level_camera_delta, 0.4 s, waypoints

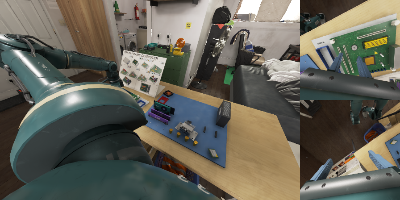R 397 201 -148, 0 100 1, -54 -1 84, 110. L -204 415 528, 5 100 1, -37 1 93, 44. Base. Head 57 40. Camera 496, 0 64 77, 100 0 0

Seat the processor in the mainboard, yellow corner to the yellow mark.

R500500500 L570497454500553495500 B500500500
